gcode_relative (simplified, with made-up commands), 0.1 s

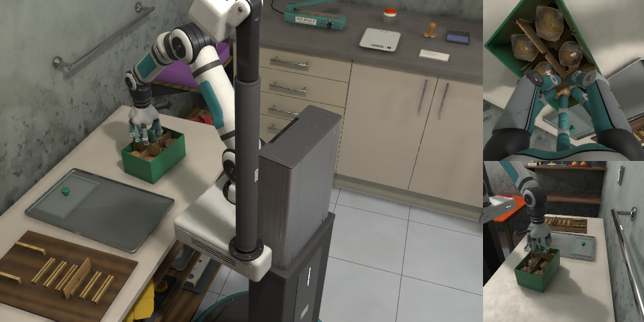R 592 -131 140, 1 -2 -100, -7 100 -2, 26, tips 0 -21 147, 20 -7 146, 12 17 147, -13 17 147, -20 -6 146. Base. Camera -548 920 1223, 45 -65 -62, -82 -57 0

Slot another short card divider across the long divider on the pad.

G91 G1 X-0.2 Y-4.9 Z-1.1 A0.4 B0.3 C0.0 S26.0
